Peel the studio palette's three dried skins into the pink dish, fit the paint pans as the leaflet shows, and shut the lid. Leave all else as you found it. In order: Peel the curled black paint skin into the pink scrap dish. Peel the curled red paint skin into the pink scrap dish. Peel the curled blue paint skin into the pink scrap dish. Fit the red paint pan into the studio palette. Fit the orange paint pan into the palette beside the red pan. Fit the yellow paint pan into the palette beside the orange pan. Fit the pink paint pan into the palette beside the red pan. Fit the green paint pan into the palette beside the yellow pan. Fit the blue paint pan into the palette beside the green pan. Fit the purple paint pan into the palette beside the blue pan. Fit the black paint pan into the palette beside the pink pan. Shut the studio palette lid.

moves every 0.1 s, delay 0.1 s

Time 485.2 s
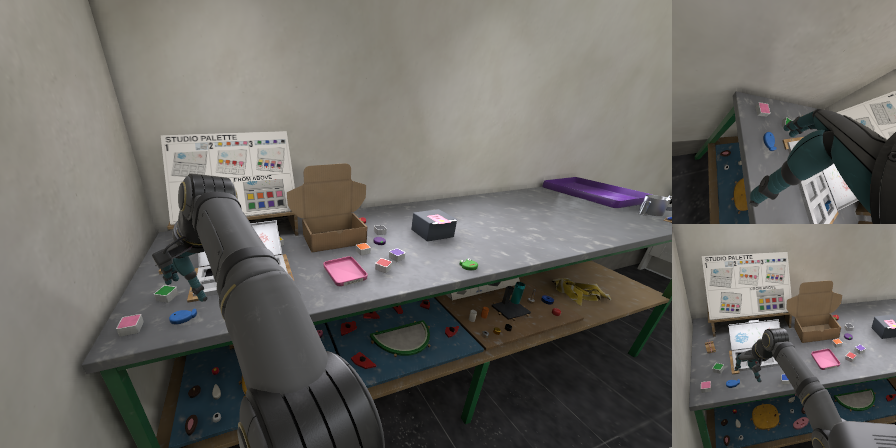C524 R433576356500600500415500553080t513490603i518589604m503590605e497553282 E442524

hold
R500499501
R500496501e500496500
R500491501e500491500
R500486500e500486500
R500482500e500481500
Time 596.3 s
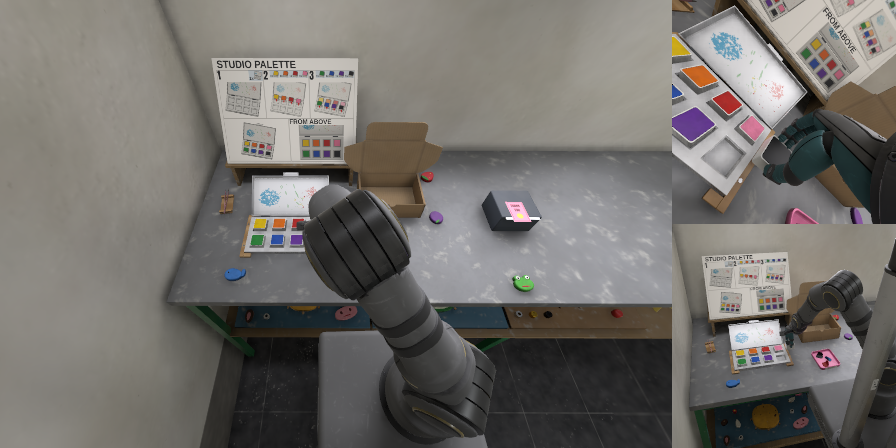C553 R498661369500600500501500600033t513516604i518561605m503562605e506558288 E499554

R485511494
hold
hold
R501500500
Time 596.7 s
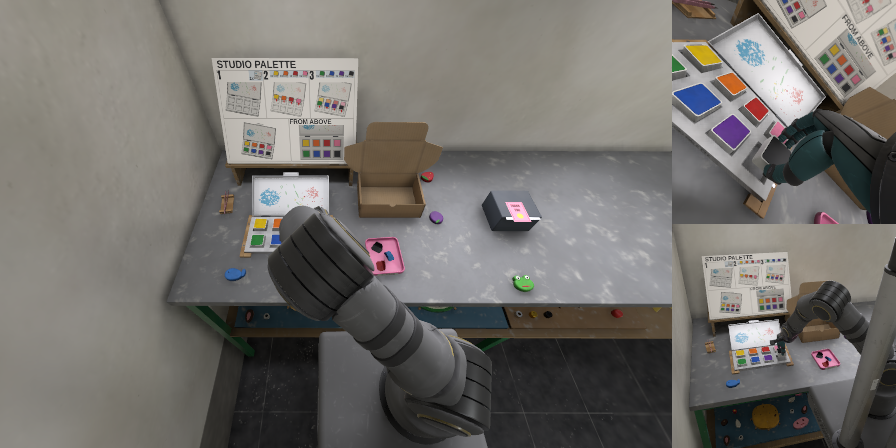C553 R489666366500600500501500600033t513516604i518561605m503562605e499563286 E499554

Rm500494499
hold
R501499500
R501503500
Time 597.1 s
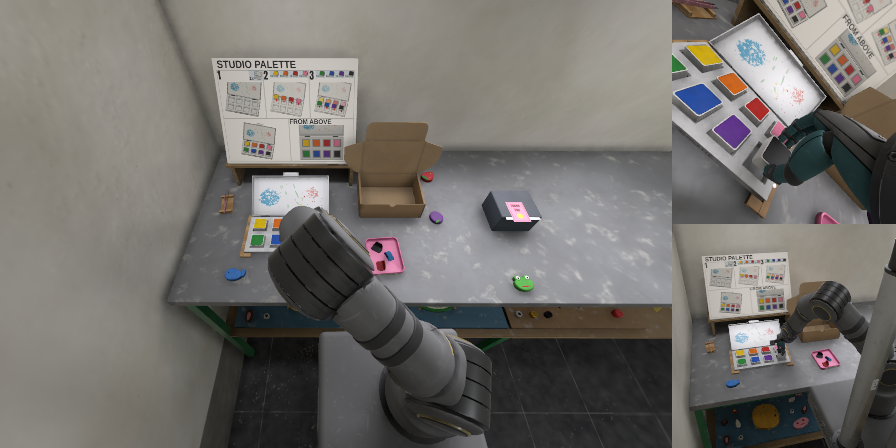C553 R489666366500600500501500600033t512516604i518562606m503562606e499563286 E499554

R501510501501500501500
R502514501
R502513501
R502511501500501500500
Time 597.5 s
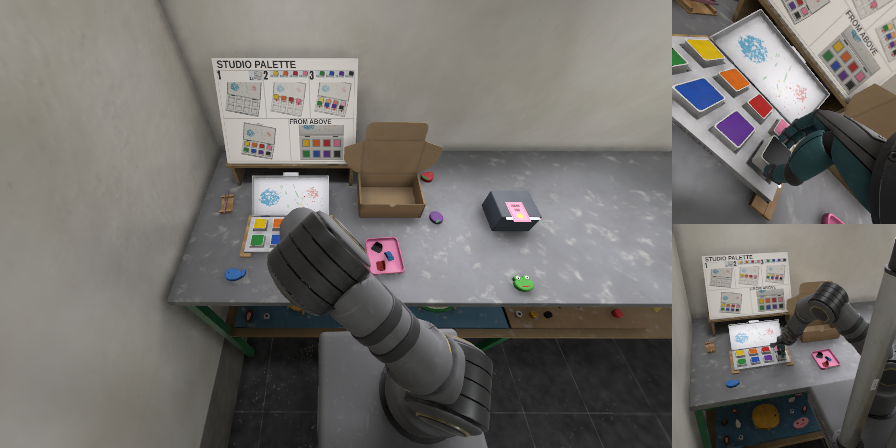C553 R489670366499600501501499600033t512516604i518562606m503562606e499564287 E499554

R501510500
R501508500t501509499i500494499m500497499
R501503499t500501500i500500501m500499500
R501499499t500499500i500501500m500501500
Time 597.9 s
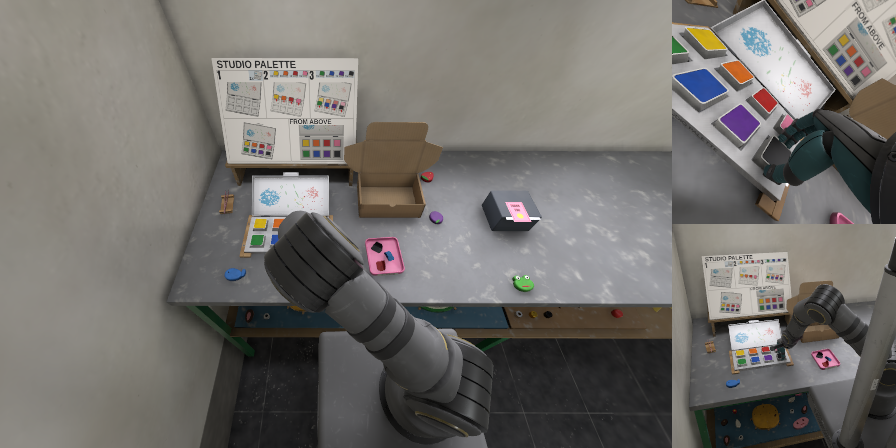C553 R490673366499600501502499600034t512515604i518562606m503562606e497567289 E499554

Rt500499500i500502500m500502500
Rt500498500i500502500m500503500
Rt500498500i500503500m500503500
Rt500497500m500503500
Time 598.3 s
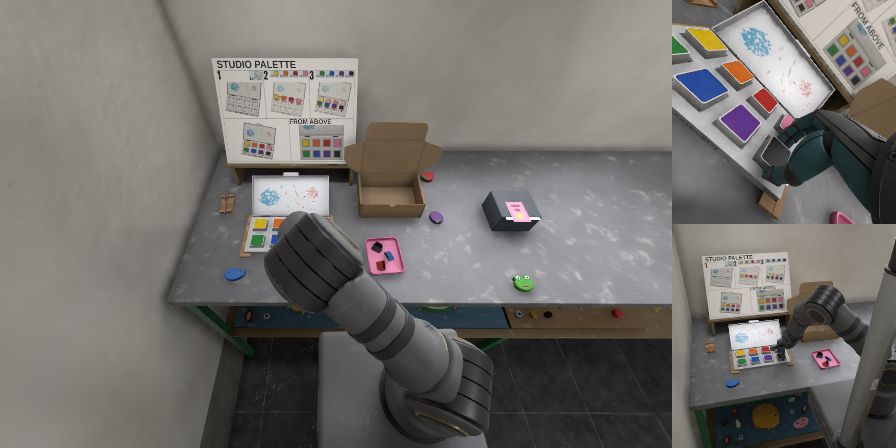C553 R490673366499600501502499600040t512513605i518565606m503566606e497567289 E499554

Rt500499500i500502500
hold
hold
R502500500i500500499m500499499
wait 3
R501488501
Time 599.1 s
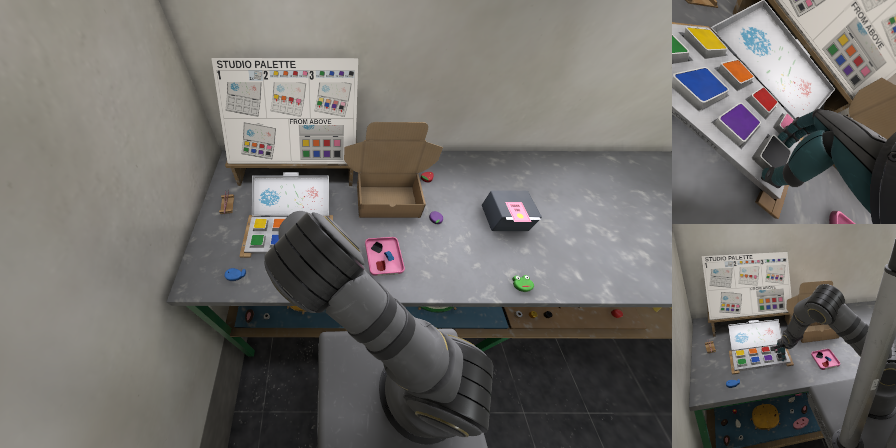C553 R490673366499600501502499600042t512512605i518566605m503566605e497566289 E499554

R500476505t501497500i500503500m500503500
R497467519t501492500i500509500m500509500
R494465535t500486500i500514500m500514500
R493467548500499500500t500485500i500517500m500517500
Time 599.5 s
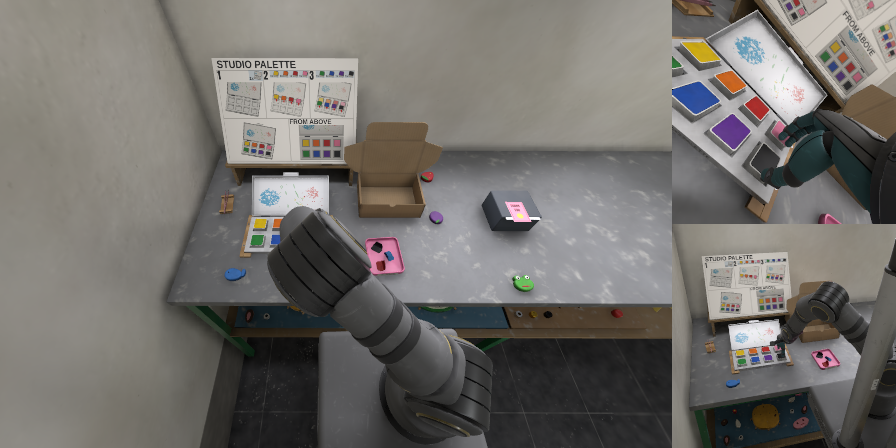C553 R489664370499600501502499600051t513507605i518572605m503571605e500563288 E499554

R492469553t500486499i500513500m500514500e503511522
R491472555e501517526
R490475555i500502499
R491479556500500500500
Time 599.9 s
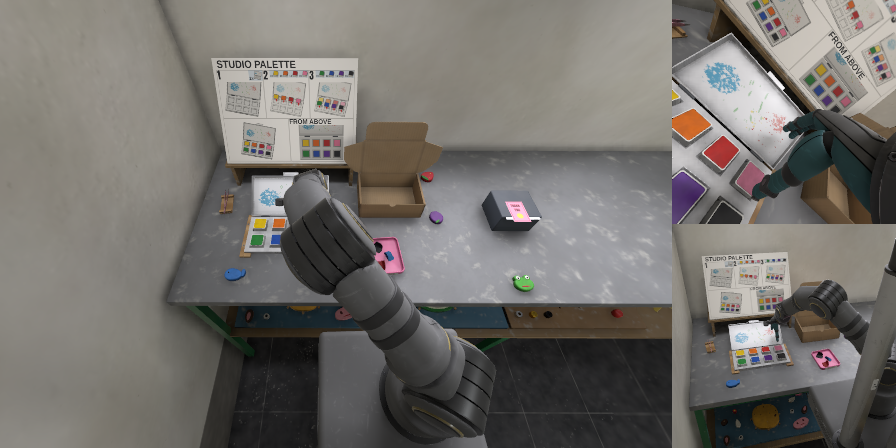C553 R486654387500600500501500600080t513493604i518587605m503587605e501567295 E499554

R491485554
R493496542
R496506528
R498508514
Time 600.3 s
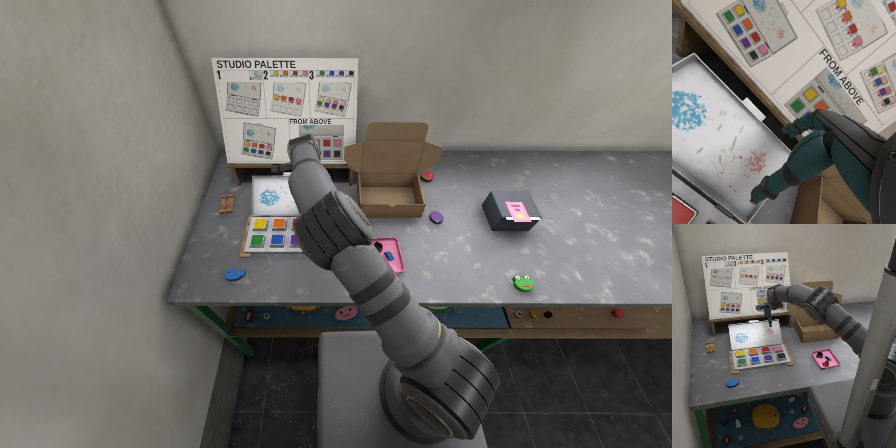C553 R483649406500600499501501600080t513491604i518584606m503588605e503578307 E499554

hold
hold
hold
R501499500500499500500
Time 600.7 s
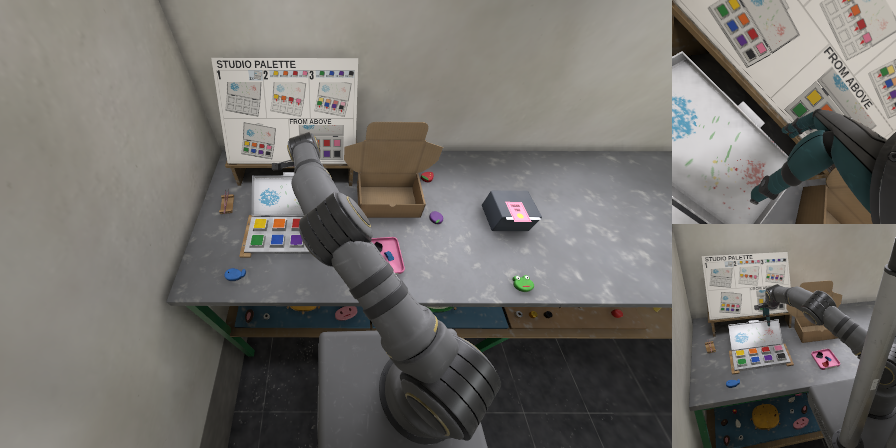C553 R483651410500600500501500600080t513491604i518584606m503588605e504582311 E499554

hold
R501503501
R500511501
R500517501
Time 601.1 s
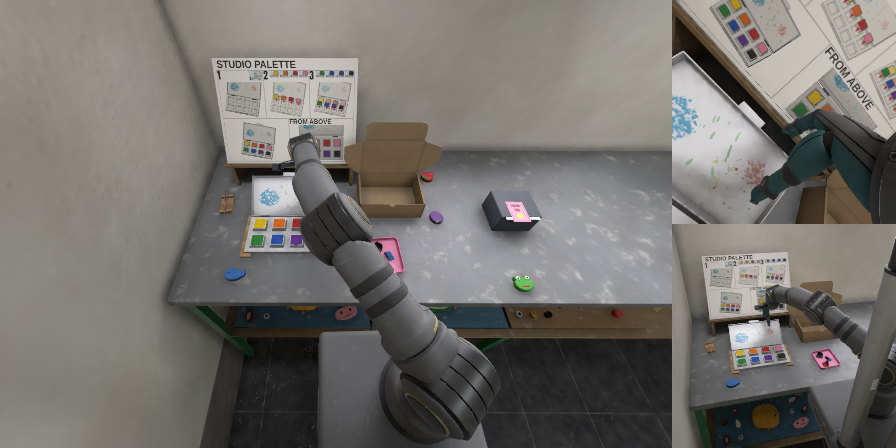C553 R482652410500600500500500600080t513491604i518584606m503588605e504582311 E499554

R501520500
R501519500
R501518500
R501517501
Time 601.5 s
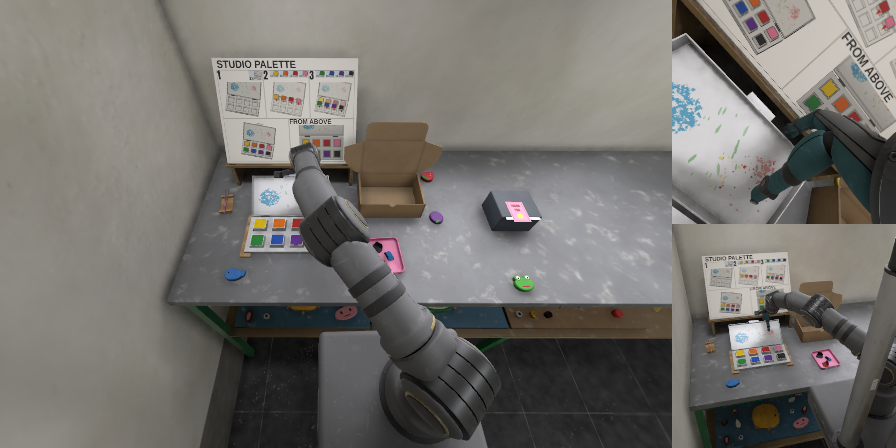C553 R482660410500600500500500600080t513491604i518584606m503588605e503587312 E499554

R501514503
R501510503
Ri500504499
Rm501501500
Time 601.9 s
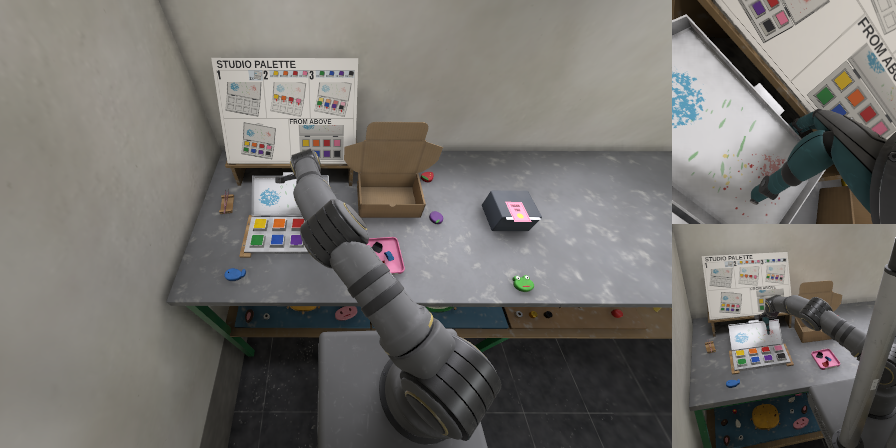C553 R482664411500600500500500600080t513491604i518585606m503587605e503589314 E499554

Ri500504499
Rt500508501i500496500m500494500
Rt500514501i500488501m500489500
Ri500487501m500488500
